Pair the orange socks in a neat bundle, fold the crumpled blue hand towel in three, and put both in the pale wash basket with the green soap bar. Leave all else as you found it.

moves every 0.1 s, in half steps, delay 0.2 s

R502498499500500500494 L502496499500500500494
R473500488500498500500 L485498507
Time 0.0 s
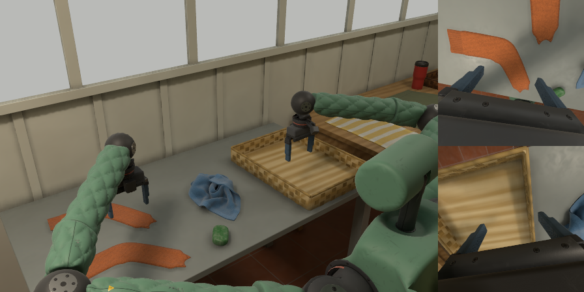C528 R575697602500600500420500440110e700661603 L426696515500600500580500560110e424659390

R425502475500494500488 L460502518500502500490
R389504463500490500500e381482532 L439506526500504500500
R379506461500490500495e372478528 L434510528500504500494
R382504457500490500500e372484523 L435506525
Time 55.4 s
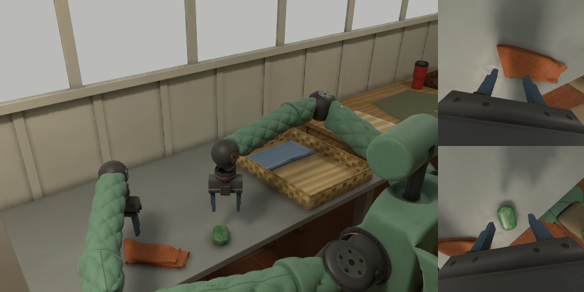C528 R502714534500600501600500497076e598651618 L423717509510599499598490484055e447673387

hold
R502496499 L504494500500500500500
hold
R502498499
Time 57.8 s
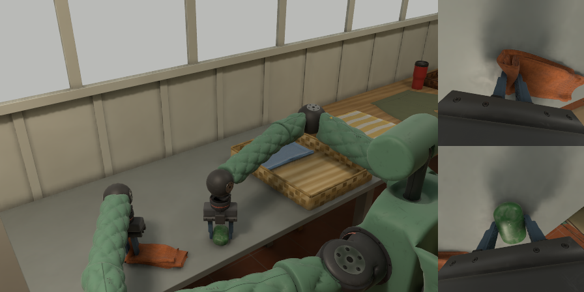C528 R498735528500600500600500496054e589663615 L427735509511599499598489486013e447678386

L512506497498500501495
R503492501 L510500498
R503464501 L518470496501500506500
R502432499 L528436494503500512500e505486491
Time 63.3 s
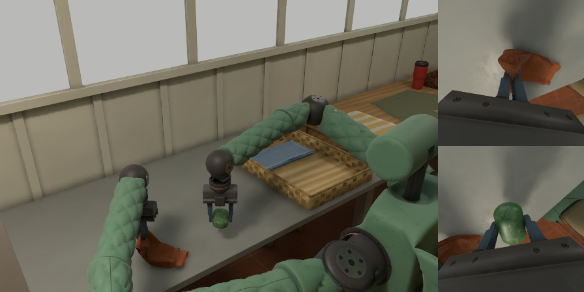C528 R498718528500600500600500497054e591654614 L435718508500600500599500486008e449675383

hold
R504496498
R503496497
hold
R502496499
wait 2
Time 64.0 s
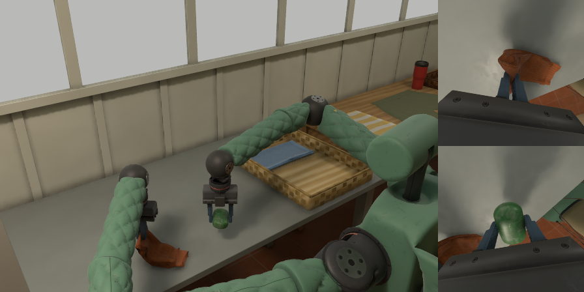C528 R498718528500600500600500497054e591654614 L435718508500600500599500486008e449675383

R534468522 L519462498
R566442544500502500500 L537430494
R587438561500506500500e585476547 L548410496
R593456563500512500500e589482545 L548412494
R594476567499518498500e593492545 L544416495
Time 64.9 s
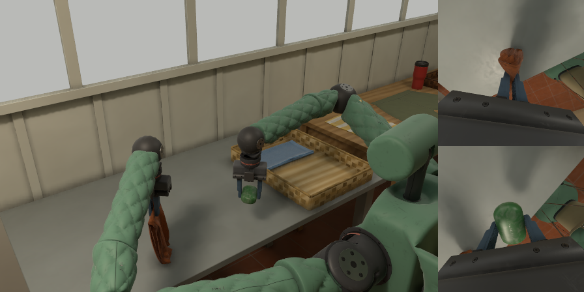C528 R526707549500600500599500484054e620648628 L449692507500600500599500486008e449670384

R603498572500522500500e620514531 L560450530501488497500
R600500571501522497500e619514525 L563462537500486496500
R601498573501524497500e626518522 L565466547500484496500
R600500571499522498500e625522514 L566476553500482496500
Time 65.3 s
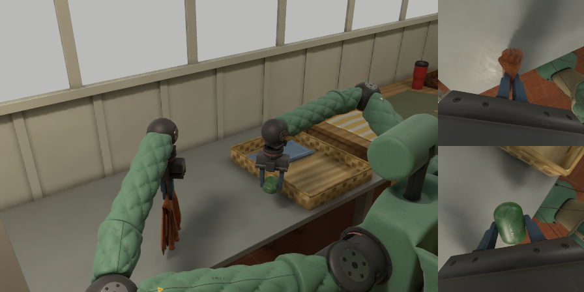C528 R546707564499600500595501468054e646649637 L460681512501600500600499492008e448663391

R602498570500522500500e630522507 L569478559502482495500
R602498570500522500500e630524500 L572482562502482495500e495456571
R600496569500522500500e629528494 L571482560503482497500e497454572
R600498571500522500500e628530488 L571482560501482497500e499456575
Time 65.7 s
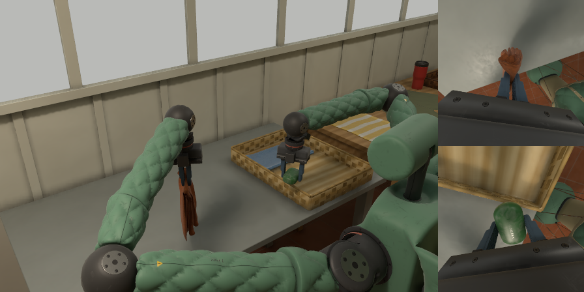C528 R567707579500600500588500453054e674653640 L474677524504600501600496504008e446654403

R600500571502522499500e625532480 L569482561500482496500e500460577
R601498573501522497500e626534473 L570482563502482495500e503460580
R600498571499522498500e621536467 L571482560502482495500e507460578
R598498570500522500500e617538462 L569482561503482497500e509460577
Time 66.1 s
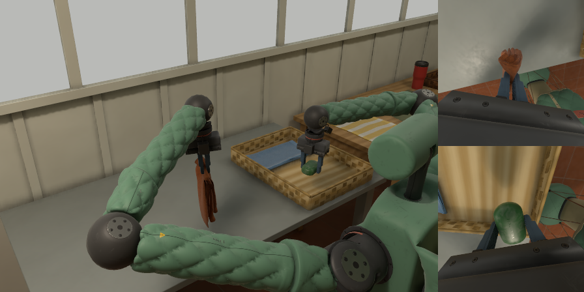C528 R588707594500600500579500439054e703658637 L488674537506600502598493517008e446645417

R598498570502522499500e611538458 L569482561503484497500e510462581
R600498571502524499500e606538454 L569482561500484496500e514462584
R597502568502522499500e597538452 L569482561500482496500e516464583
R583514557500520500500e579538457 L569482561502482495500e519466581
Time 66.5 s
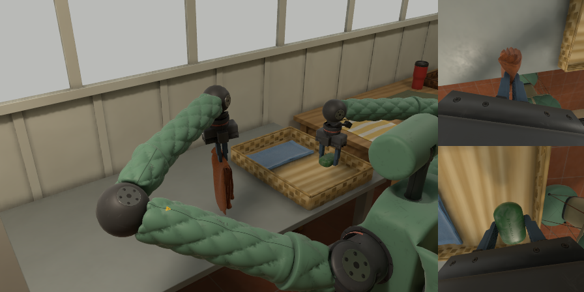C528 R608708610500600500569500427054e729666629 L503671550509600504595490529008e448636431

R564530543500516500500e558534467 L569482559503482497500e522466578
R539552528502510499500 L566484558502482495500e525468579
R519570513 L566484558502482495500e527470578
R508578503 L564484559502482495500e531470578
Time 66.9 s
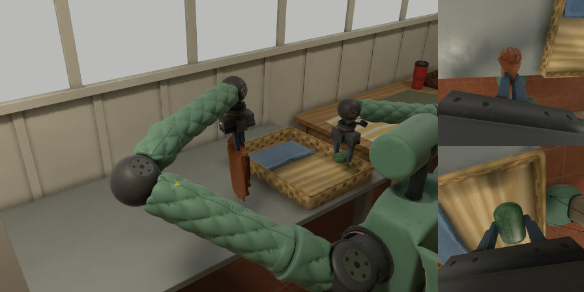C528 R624713621499600500558500419054e748674619 L517667564511599506590488541008e452628447

R502570499 L566482558503482497500e533470577
R500560496 L569480561503482497500e538470579
R498542496 L564484554502484495500e535476572
R498524496 L540490535
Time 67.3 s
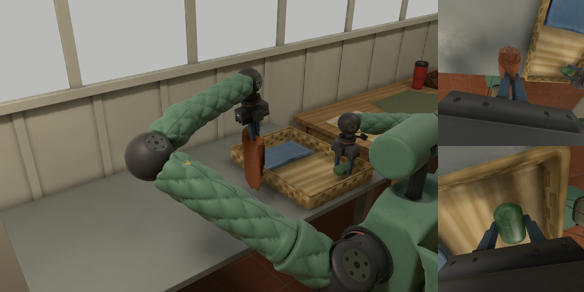C528 R626729623500600500558500418054e751679617 L531664577513599508584485552008e458620462

L513494509502496499500
hold
hold
hold
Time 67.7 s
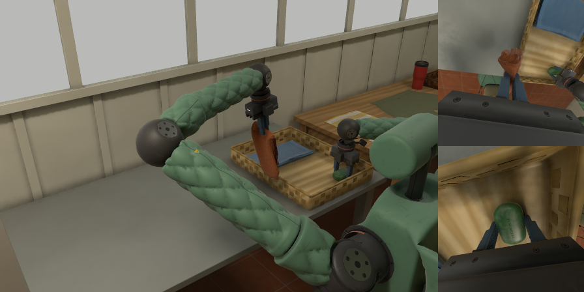C528 R626734623500600500558500418054e751680617 L538663583514599510580483557008e463616471

hold
L498498496
R499496498 L497498493
hold
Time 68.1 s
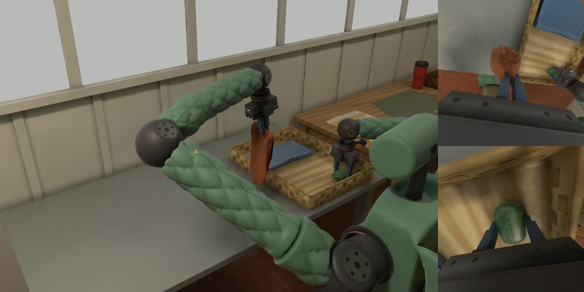C528 R626734623500600500558500418054e752680617 L538663583514599510580483557008e463616471

hold
R499496498
hold
hold
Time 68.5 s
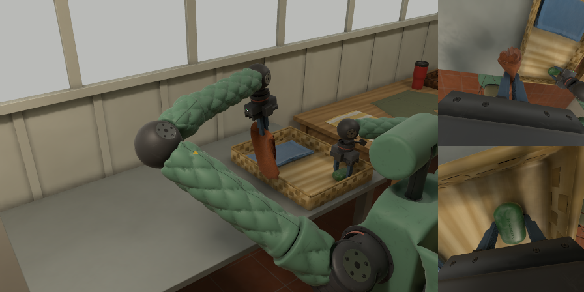C528 R626734623500600500558500418054e751680617 L538663583514599510580483557008e463616470

hold
hold
hold
hold
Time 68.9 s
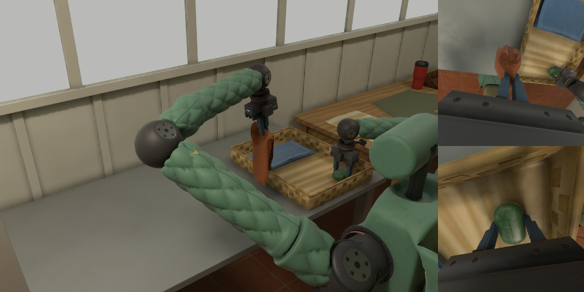C528 R626734623500600500558500418054e751680617 L538663583514599510580483557008e463616470

hold
hold
hold
hold
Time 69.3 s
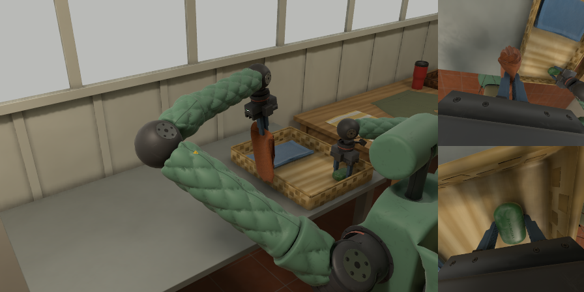C528 R626734623500600500558500418054e751680617 L538663583514599510580483557008e463616470

R498496496500500500510 L531498525501500497500
R497496497500500500524 L562500555502500495500e533494577
L580504569502500495500e544490592
R500492500 L581504571505500496500e545494589
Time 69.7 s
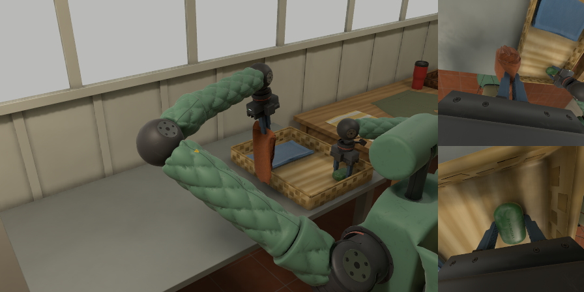C528 R625733622500600500558500418057e751680617 L542663586515598510580482557008e464616473

R501450497 L576502566505500496500e543500586
R501404497500498500500 L576500566506500495500e549502588
R512382501 L576500566506498493500e551504587
R525388506500500500506 L578502566e555506587
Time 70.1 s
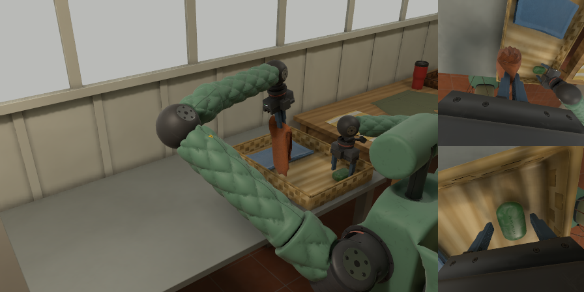C528 R625728623500600500558500418078e751679617 L558664602518598512580478557008e473613490

R540398515 L580502569505500496500e558508588
R552412518499500498512 L577502568505500496500e557512582
R565418523 L574502565504500494500e557514577
R576424527500500500509 L573506564504500494500e559518576
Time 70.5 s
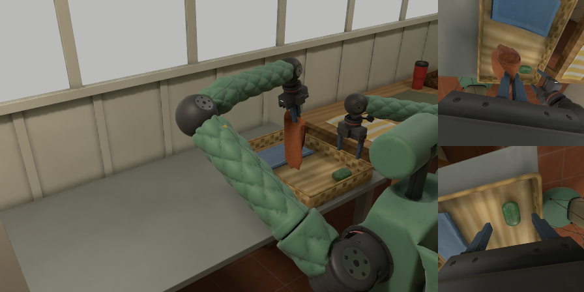C528 R632706626500600500558500419092e754675615 L574665617521597515579474556008e484613506

R589428532 L569514559505500496500e555520572
R595436534500500500509 L560524550505500496500e549524564
R597436535 L546538538502500499500
R591440531 L534552526499500503500
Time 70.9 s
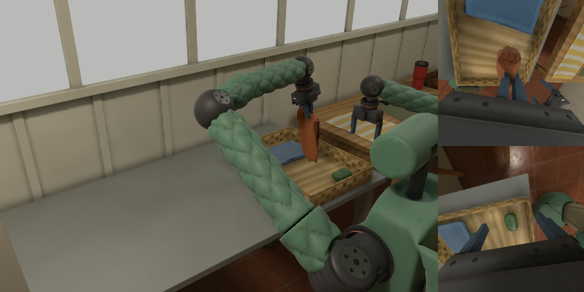C528 R648691632499600500558500419109e763677607 L589668630524596517578471556008e496615520

R557460518 L520560515
R520484506 L511566504498500505500e518528536
L492564493496498506500e513520525
L482560484495498509500e506518517
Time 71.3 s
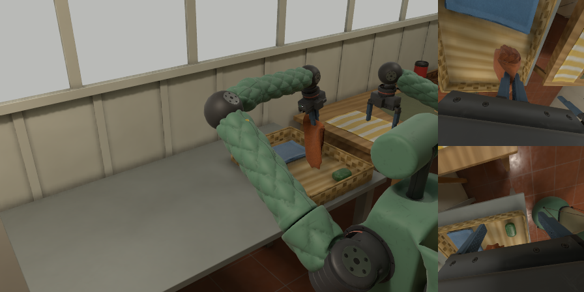C528 R664682638499600499558500419110e770681600 L596680636523596516578472556008e502619529

L466552474493500510500e495516509
L456548465492500512500
L447544460491500513500
L443544458491500513500
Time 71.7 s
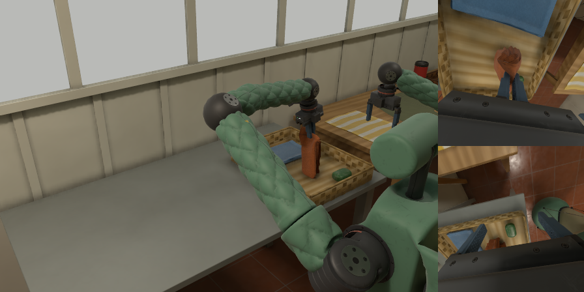C528 R664682638500600500558500419110e770681600 L591693632516598511580480557008e501621530

L443544458491500513500e483508492
L441544457491500513500e485506491
L443542458491500513500e486508493
L446542459492500512500e487510495
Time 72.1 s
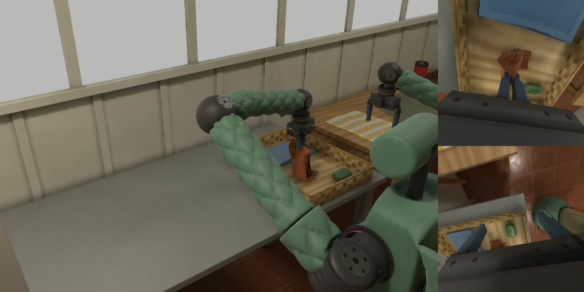C528 R663682638500600500558500419110e770681600 L579703624507600505581491558008e496621526

L466524474495500509500
L486506489
hold
hold
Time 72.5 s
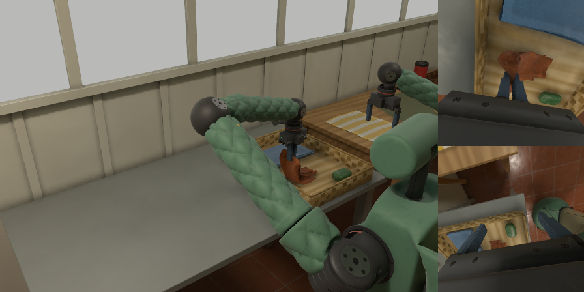C528 R663682638500600500558500419110e770681600 L570710618500600500581500558008e493621523

hold
hold
R498494495 L498496496
R498494495
hold
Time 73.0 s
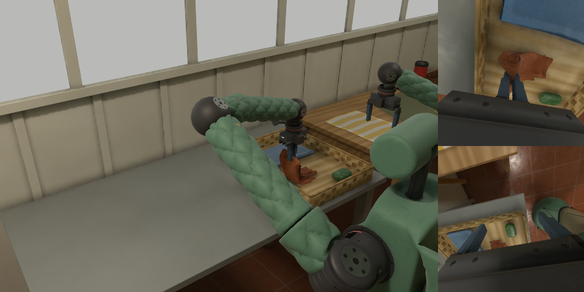C528 R663682638500600500558500419110e770681600 L570710618500600500581500558008e493621523

R498496496
hold
L504498498498500501500
L520504511493500510500
L539512522487500519500
L546518529484500523500
